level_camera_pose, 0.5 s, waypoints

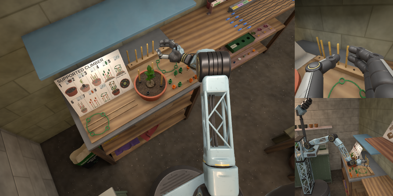R 55 1031 870, -77 20 60, 62 0 79, 22, tips 0 -24 176, 30 22 178, 0 22 178, -30 124 158. Base. Camera 2051, -3 90 43, 100 3 0
R514758468423520560562500579022t500500500i500500500m500500500r500500500 B500500500

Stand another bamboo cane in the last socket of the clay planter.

R512759475423520561562500578023i500500501m500500501r500501499
